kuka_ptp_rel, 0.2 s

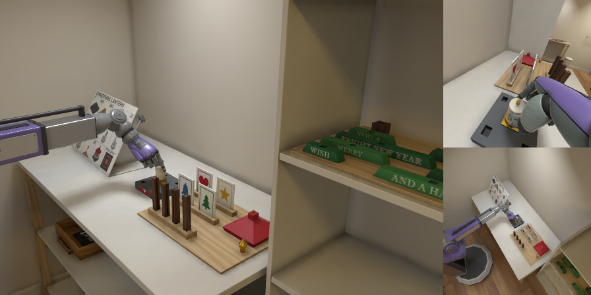R joints -23 89 159 -43 -73 113, 768 170 893, 43 11 -90, 27 -96 1, 7, tips 15 35 122, 15 80 123, 7 33 70, -8 29 64, -17 31 56. Torso joints 578. Base. Camera 371 -1199 1494, 41 84 -35, 90 -43 1

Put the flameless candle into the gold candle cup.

PTP_REL {A1 0.00, A2 -0.15, A3 0.2, A4 -0.03, A5 0.11, A6 0.10}
GRIP(0.0)
